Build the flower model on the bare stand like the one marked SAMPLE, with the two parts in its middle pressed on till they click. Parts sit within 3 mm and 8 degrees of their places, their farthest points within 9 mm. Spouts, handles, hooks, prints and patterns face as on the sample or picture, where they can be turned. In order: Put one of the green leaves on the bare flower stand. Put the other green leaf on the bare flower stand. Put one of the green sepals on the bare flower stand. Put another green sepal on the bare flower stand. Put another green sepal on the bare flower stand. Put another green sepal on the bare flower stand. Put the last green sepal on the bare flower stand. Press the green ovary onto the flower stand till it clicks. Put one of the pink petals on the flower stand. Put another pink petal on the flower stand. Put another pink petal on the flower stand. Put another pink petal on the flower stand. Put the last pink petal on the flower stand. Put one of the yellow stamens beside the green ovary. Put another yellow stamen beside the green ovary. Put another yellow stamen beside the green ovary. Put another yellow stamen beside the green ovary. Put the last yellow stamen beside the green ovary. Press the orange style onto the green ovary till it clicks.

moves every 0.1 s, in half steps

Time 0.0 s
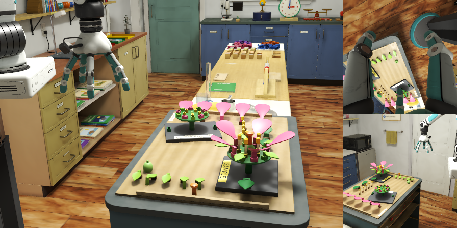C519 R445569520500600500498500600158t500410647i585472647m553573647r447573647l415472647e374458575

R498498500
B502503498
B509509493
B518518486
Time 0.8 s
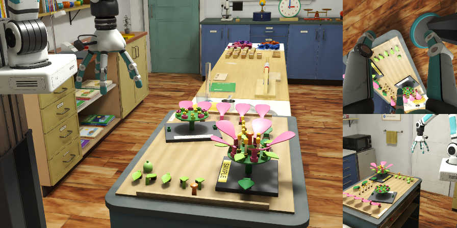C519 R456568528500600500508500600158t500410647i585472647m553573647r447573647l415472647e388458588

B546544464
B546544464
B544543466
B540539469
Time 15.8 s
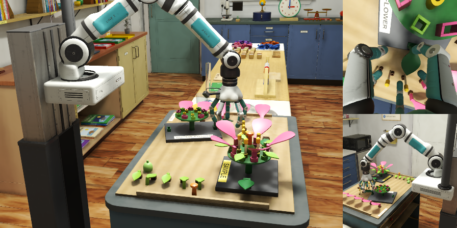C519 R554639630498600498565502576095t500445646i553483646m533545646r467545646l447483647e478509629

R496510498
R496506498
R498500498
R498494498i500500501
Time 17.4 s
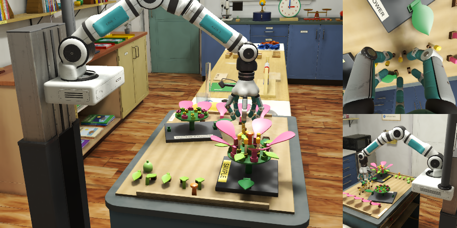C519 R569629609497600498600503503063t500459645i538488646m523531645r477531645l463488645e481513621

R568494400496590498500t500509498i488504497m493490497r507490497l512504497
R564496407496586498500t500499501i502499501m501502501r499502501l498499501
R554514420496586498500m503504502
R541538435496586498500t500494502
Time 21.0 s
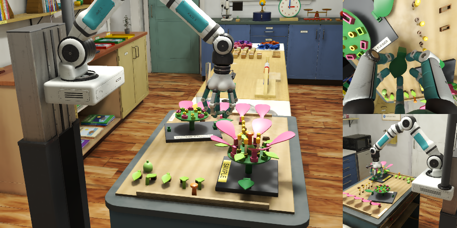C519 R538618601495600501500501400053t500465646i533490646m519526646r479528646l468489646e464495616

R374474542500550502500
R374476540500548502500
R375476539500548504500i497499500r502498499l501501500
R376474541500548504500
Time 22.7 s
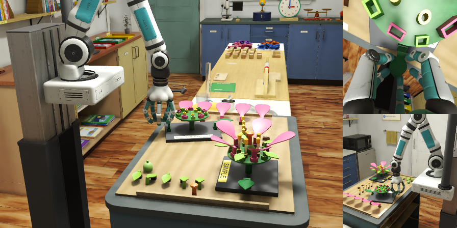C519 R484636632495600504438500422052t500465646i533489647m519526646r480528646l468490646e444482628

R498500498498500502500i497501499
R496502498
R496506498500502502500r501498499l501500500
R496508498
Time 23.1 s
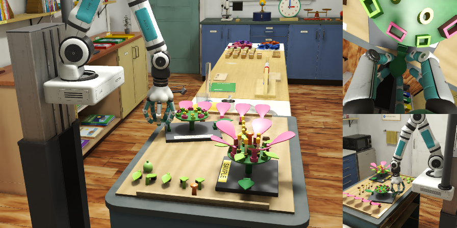C519 R484637632493600503437498422052t500465646i533490647m519526646r480528646l468489646e445482628

R498506496500498500500
R498504496500496500500
R498504500500502500500
R498504502500508500500
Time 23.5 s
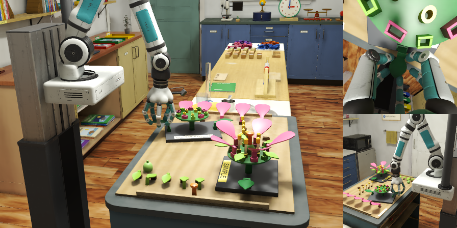C519 R483638631493600503438498422052t500465646i532490646m519526646r480528646l468489646e447483628

R498504500500504500500
R498504496500498500500
R500502496500496500500i499499500l501501500
hold
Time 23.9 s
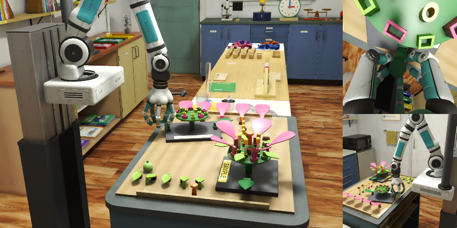C519 R483639632493600503437498422052t500465646i531491646m519526646r480528646l468489646e448483628

hold
R498502498500496498500
R498502496500494498500
R498502498500502500500i500499500r501498500
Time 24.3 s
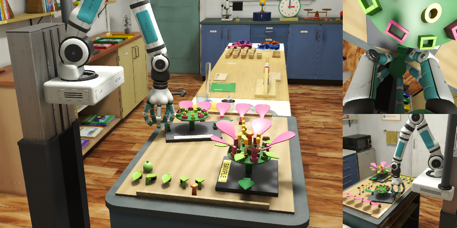C519 R483640631494600503439498421052t500466646i531490646m519526646r480528646l467490646e448483628

R500502502500512500500
R500500502500510500500i499500500
R500500500500504500500l502500499
hold
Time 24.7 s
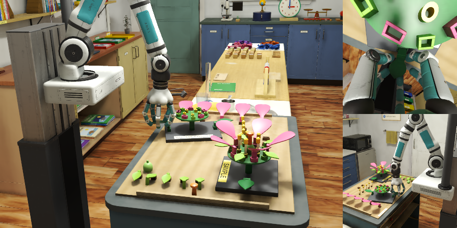C519 R483640632493600503435498424052t500466646i530490646m519526646r480528646l467490646e448484629

hold
R500490496500496500500
R499482494500494500500
R498482496i499500499
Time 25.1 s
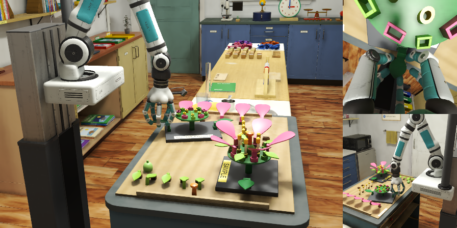C519 R484638631493600503437498423052t500466646i532490647m519526646r480528646l468489646e447483628

R498486498500498500500i497500499r501499500l501501500
R498492498
R498496498
hold
Ri498499499
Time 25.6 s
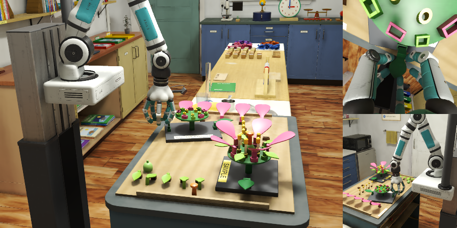C519 R484637632493600503437497422052t500466646i531490646m519526646r480528646l467490646e445482628

Rr500498499
R500502498504500502500
R500504498506498501500
R500506496504498502500
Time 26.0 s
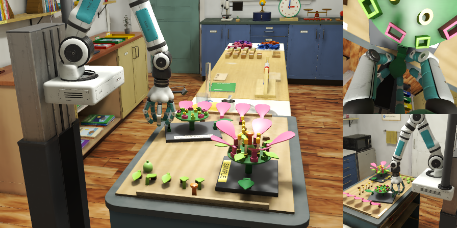C519 R484637631492600505438499422052t500466646i531490646m519526646r480528646l467490646e446482628

R498508498
R498506498500498500500
R498504496500496500500
R496504498500502500500
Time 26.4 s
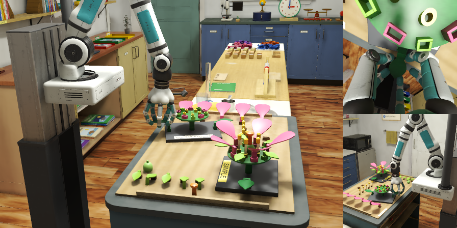C519 R484639631491599505439499421052t500466646i531490646m519526646r480528646l467490646e448483628

R496504502500508500500
R498502502500504500500
R500502498500498500500i499499500l502500499
hold
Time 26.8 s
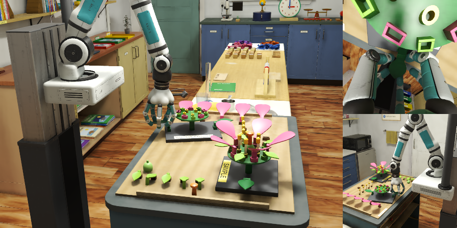C519 R484640632491599505438498422052t500466646i530490645m519526646r480528646l467490646e449484628

hold
Ri499500500
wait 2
R498500496500496500500
R498500496500494500500
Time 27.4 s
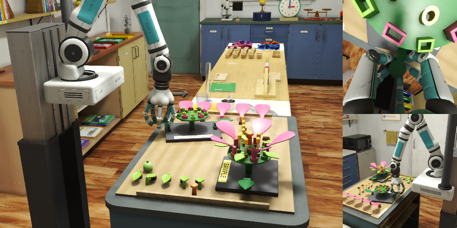C519 R484640631491599505439498421052t500466646i530490646m519526646r480528646l467490646e449484628

R498502498500502500500
R498502502500510498500
R500500502500510498500
hold
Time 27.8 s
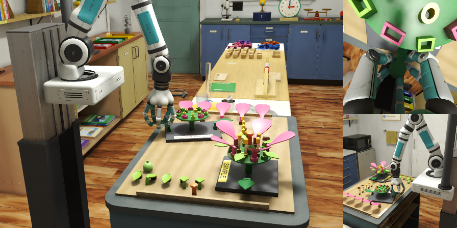C519 R484640632492600505435499424052t500466646i530490646m519526646r480528646l467490646e449484628

hold
hold
R500492496500496500500
R500484496500492500500
R500482496r501498500
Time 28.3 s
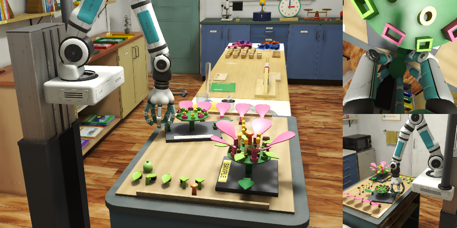C519 R484639632491600505437498422052t500466646i530490646m519526646r480528646l467490646e448483628

R498484498
hold
hold
hold
Rl501501500
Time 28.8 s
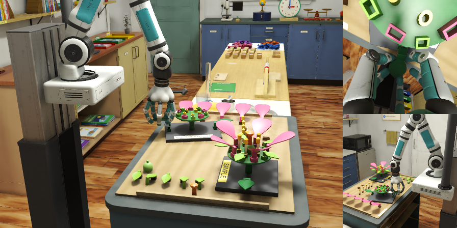C519 R484637632491600505438498422051t500466646i530490646m519526646r480528646l468489646e446482628

hold
R498500498502498500500
R498502498502496500500
R498506496502496500500
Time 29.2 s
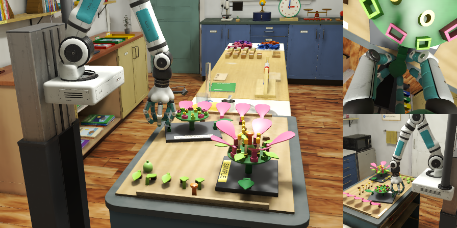C519 R484637631491599506439499421051t500466646i530490646m519526646r480528646l467490646e446483628

R498508496
R498508496500498500500
R498506496500496500500
R498504498500498500500
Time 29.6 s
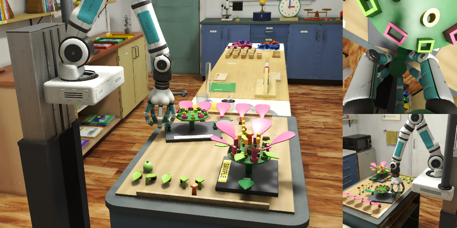C519 R484639631491599506441499419051t500466646i530490646m519526646r480528646l467490646e448484627

R496502502500506500500
R496502502500508500500
R498502498500502500500
R500500496500496500500
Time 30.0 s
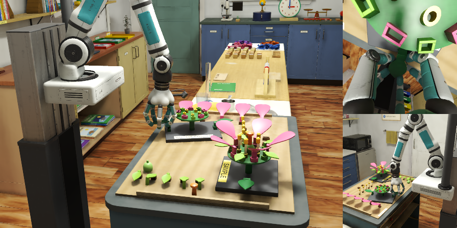C519 R484640631491599506439499421051t500466646i530490646m519526646r480528646l467490646e449484628

Rt500502500i498501500m499498500r501497500l503501500
hold
Rr501498499l503501499
Rr501498499
R496500498t500500499i499500500r500499500l501501500
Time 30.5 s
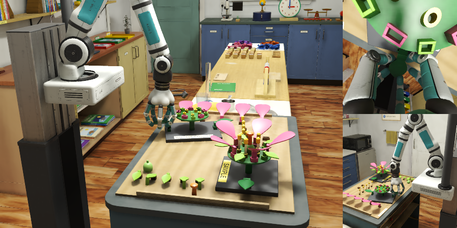C519 R484640631491599506440499420049t500467646i529491646m518525646r481527646l468490646e449484628

Rt500499500i500499500m500501500r499500500l499500500
R496498496i501500500m501501500
R494496497t500499500i502499500m501502500r499501500l499500500
R494488497t500499500r499501500l498500500
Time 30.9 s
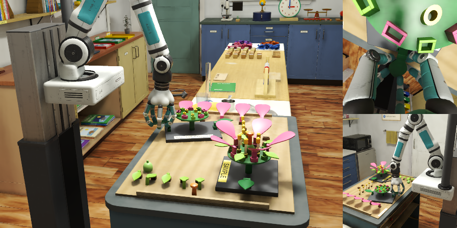C519 R483640631491599506440499420050t500466646i530491646m519526646r481528647l467489646e449484627

R496476496t500498500i502499500m502502500r498502500l498499500
R497474494502508498500t500495500i505498500m504505500r496504500l495498500
R493486487502520500500t500492500i509497500m506508500r495507500l492497500
R490496481500528500500t500489500i512496500m507510500r493508500l490497500
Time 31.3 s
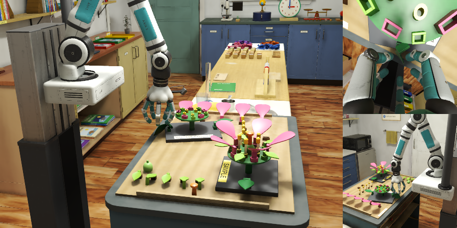C519 R483636630491599507435500424061t500461646i535489646m522530646r477532647l463488646e445482626

R490500481500530500500t500488500i513496500m508511500r493509500l489497500
R490500481500532500500t500488500i513496500m508511500r493510500l488496500
R490500481500532500500t500491500i511496500m506509500r494509500l490497500
R492498485500524500500t500494500r496506500
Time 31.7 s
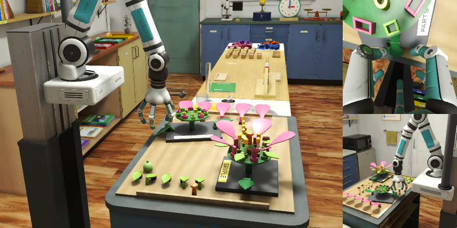C519 R481636626493599509419500442089t500447646i549484646m531542646r470542647l450484646e443481624

hold
hold
hold
R498500498
hold
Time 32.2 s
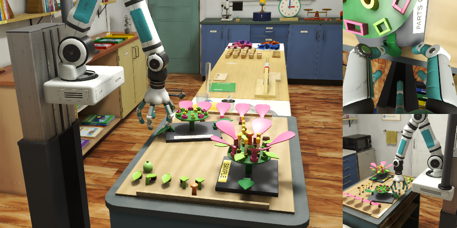C519 R481636625493599509416499446095t500444646i553483646m532545646r468545647l447483646e443481624

hold
R498500498
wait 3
R500498498
R502498500 B499499500
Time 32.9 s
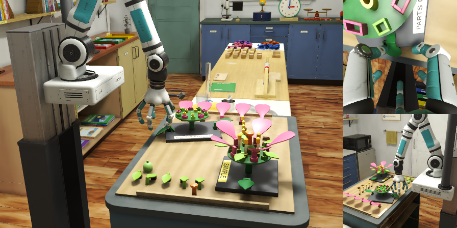C519 R481636625493599509416499445095t500444646i553483646m532545646r468545647l447483646e443481624

R502500502 B498498500
R504500502 B497497500
R506498501 B496497500
R509498505 B496496500
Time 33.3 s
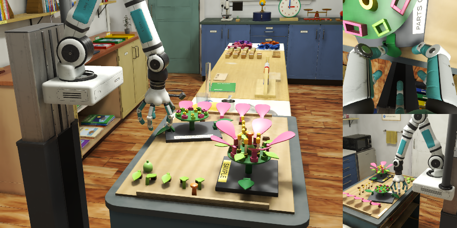C519 R481637625493599509416499445095t500444646i553483646m532545646r468545647l447483646e443482623

R511498507 B495495500
R513498507 B494494500
R515498506 B493493500
R517498508 B492493500
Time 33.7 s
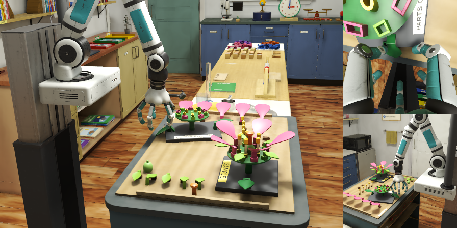C519 R481636625493599509416499445095t500444646i553483646m532545646r468545647l447483646e441482622

R519500510 B491492500
R519498512 B491491500
R521498512 B490491500
R523498512 B490491500
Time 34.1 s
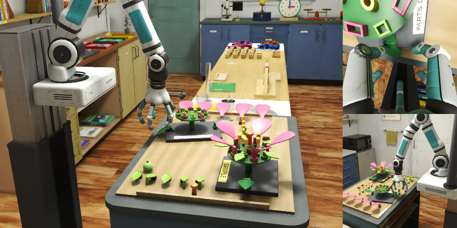C519 R481637625493599509416499445095t500444646i553483646m532545646r468545647l447483646e439484621

R526498513 B489490500
R524498514 B489489500
R526498513 B488489500
R526498513 B488489500
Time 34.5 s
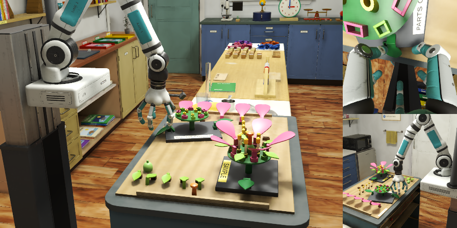C519 R481636625493599509416499445095t500444646i553483646m532545646r468545647l447483646e436485619

R528500515 B488489500
R528498515 B488488500
R528498515 B488488500
R528498515 B488488500
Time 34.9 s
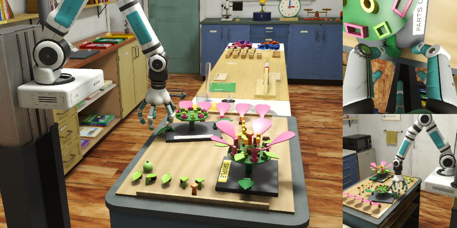C519 R482637625493599509416499445095t500444646i553483646m532545646r468545647l447483646e433487617

R528498515 B487489500
R528498515 B487489500
R528498515 B488489500
R528498515 B489488500
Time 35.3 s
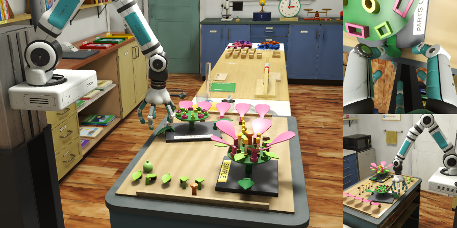C519 R482636626493599509416499445095t500444646i553483646m532545646r468545647l447483646e430489616

R526500513 B489489500
R525498511 B489490500
R524498514 B489490500
R522498514 B489490500
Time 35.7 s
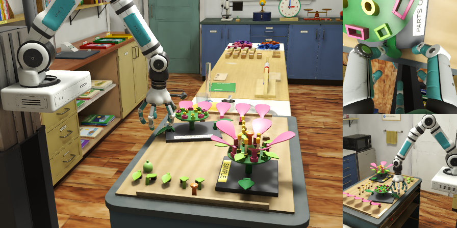C519 R482637625493599509416499446095t500444646i553483646m532545646r468545647l447483646e427491614

R521498510 B490491500
R519498510 B491492500
R519498510 B492492500
R517498508 B493493500
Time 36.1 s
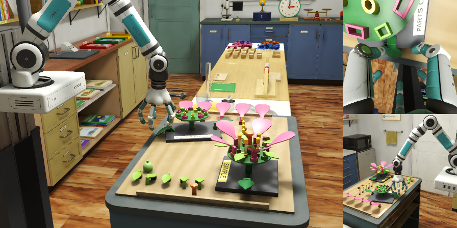C519 R482637625493599509416499445095t500444646i553483646m532545646r468545647l447483646e425493612

R513498507 B493494500
R511498507 B494494500
R509498507 B495495500
R508498503 B496496500
